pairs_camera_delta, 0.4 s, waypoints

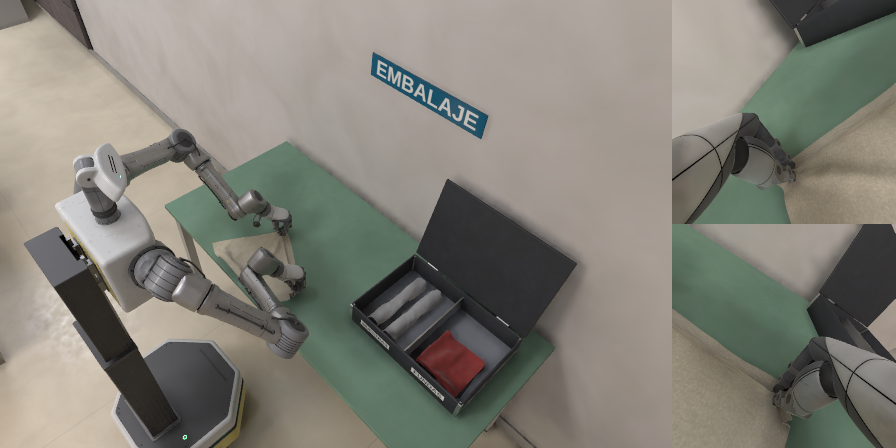R -158 240 1893, -1 69 72, 97 -17 16, 0, tips 17 42 134, 23 55 136, 7 52 136, -11 52 131. L -225 35 2075, -2 64 77, -97 16 -16, 0, tips 17 -42 136, 23 -55 136, 6 -53 136, -11 -52 132. Base. Camera 1603, 2 -67 -75

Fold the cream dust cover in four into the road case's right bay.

R: position x=+1 y=-29 z=-33 rotation rx=-0.1 ry=+0.0 rz=+0.0 thumb thumb_x=+4 thumb_y=+29 thumb_z=-14 index index_x=-1 index_y=-17 index_z=-8 middle middle_x=-1 middle_y=-9 middle_z=-5 ring ring_x=+0 ring_y=+1 ring_z=+0 | L: position x=+1 y=-29 z=-33 rotation rx=+0.0 ry=+0.0 rz=+0.0 thumb thumb_x=+4 thumb_y=-34 thumb_z=-15 index index_x=-3 index_y=+17 index_z=-8 middle middle_x=-1 middle_y=+10 middle_z=-7 ring ring_x=+0 ring_y=-1 ring_z=+0 | base forward=+0 left=+0 turn_left=+0.0
